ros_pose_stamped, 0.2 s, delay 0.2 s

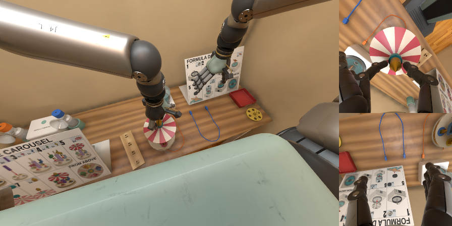R 458 -323 267, 0 0 -100, 0 100 0, 126, tips 0 -75 145, 23 74 147, 0 74 147, -23 74 147. L 351 -35 215, -1 0 -100, -74 68 0, 34, tips 0 27 145, 23 -103 129, 0 -25 146, -23 -98 133. Base. Camera 120 -20 667, 50 -14 -86, -27 -96 0
right_pose: {position: {x: 0.4577, y: -0.3230, z: 0.2670}, orientation: {x: 0.000, y: -1.000, z: -0.001, w: 0.001}}
right_gripper: {position: 0.1261}
right_thumb: {thumb_x: 0.0000, thumb_y: -0.0753, thumb_z: 0.1451}
right_index: {index_x: 0.0230, index_y: 0.0736, index_z: 0.1467}
right_middle: {middle_x: 0.0000, middle_y: 0.0737, middle_z: 0.1467}
right_ring: {ring_x: -0.0230, ring_y: 0.0737, ring_z: 0.1467}
left_pose: {position: {x: 0.3509, y: -0.0348, z: 0.2152}, orientation: {x: 0.401, y: -0.916, z: -0.001, w: 0.004}}
left_gripper: {position: 0.0340}
left_thumb: {thumb_x: 0.0000, thumb_y: 0.0265, thumb_z: 0.1450}
left_index: {index_x: 0.0230, index_y: -0.1025, index_z: 0.1289}
left_middle: {middle_x: 0.0000, middle_y: -0.0251, middle_z: 0.1465}
left_ring: {ring_x: -0.0230, ring_y: -0.0983, ring_z: 0.1330}
base: {forward: 0.0000, left: 0.0000, turn_left: 0.000}

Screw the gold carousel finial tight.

right_pose: {position: {x: 0.4578, y: -0.3228, z: 0.2670}, orientation: {x: 0.000, y: -1.000, z: 0.000, w: 0.000}}
left_pose: {position: {x: 0.3515, y: -0.0344, z: 0.2157}, orientation: {x: 0.421, y: -0.907, z: -0.001, w: 0.004}}
left_gripper: {position: 0.0303}
left_thumb: {thumb_x: 0.0000, thumb_y: 0.0225, thumb_z: 0.1450}
left_index: {index_x: 0.0230, index_y: -0.1024, index_z: 0.1293}
left_middle: {middle_x: 0.0000, middle_y: -0.0221, middle_z: 0.1464}
left_ring: {ring_x: -0.0230, ring_y: -0.1027, ring_z: 0.1286}
